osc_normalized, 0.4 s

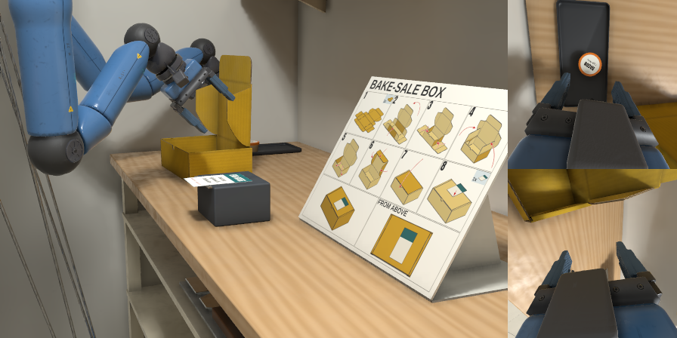R 449 -68 1037, 71 -1 -70, 70 -1 71, 86. L 669 323 960, 40 -12 -91, -25 -97 2, 80. Base. Camera -78 -1403 1196, 41 89 -20, 91 -42 -1

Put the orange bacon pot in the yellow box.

[0.000, 0.000, 0.000, 0.000, 0.000, 0.000, -0.83, 0.152, -0.002, 0.002, 0.018, -0.004, -0.028, -0.71, 0.000, 0.000, 0.000]
